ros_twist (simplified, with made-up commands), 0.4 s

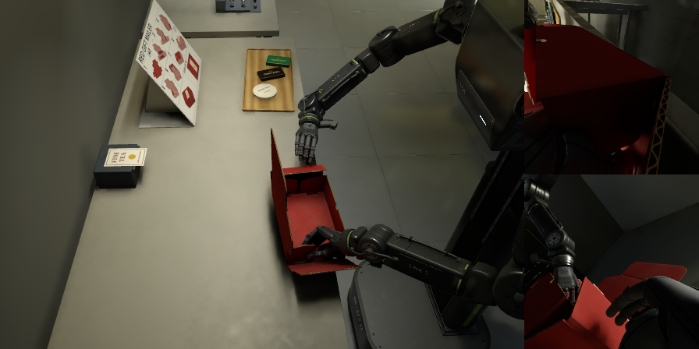R 445 -162 84, 20 74 -65, 12 64 76, 50, tips 13 8 105, 18 71 105, 3 70 105, -10 71 102, -23 73 92. L 475 125 26, 73 16 -66, -14 99 8, 0, tips 14 -34 103, 17 -44 105, 5 -43 105, -10 -41 101, -23 -40 92. Base. Camera 643 766 991, -5 -69 -72, -100 6 1

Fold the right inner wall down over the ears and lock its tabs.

right_twist: {linear: {x: 0.000, y: 0.000, z: 0.000}, angular: {x: 0.00, y: 0.00, z: 0.00}}
right_gripper: {position: 0.050}
right_thumb: {thumb_x: 0.000, thumb_y: 0.000, thumb_z: 0.000}
right_index: {index_x: 0.000, index_y: 0.000, index_z: 0.000}
right_middle: {middle_x: 0.000, middle_y: 0.000, middle_z: 0.000}
right_ring: {ring_x: 0.000, ring_y: 0.000, ring_z: 0.000}
right_little: {little_x: 0.000, little_y: 0.000, little_z: 0.000}
left_twist: {linear: {x: 0.000, y: 0.000, z: 0.000}, angular: {x: 0.00, y: 0.00, z: 0.00}}
left_gripper: {position: 0.000}
left_thumb: {thumb_x: 0.000, thumb_y: 0.000, thumb_z: 0.000}
left_index: {index_x: 0.000, index_y: 0.000, index_z: 0.000}
left_middle: {middle_x: 0.000, middle_y: 0.000, middle_z: 0.000}
left_ring: {ring_x: 0.000, ring_y: 0.000, ring_z: 0.000}
left_little: {little_x: 0.000, little_y: 0.000, little_z: 0.000}
cmd_vel: {linear: {x: 0.000, y: 0.000}, angular: {z: 0.000}}
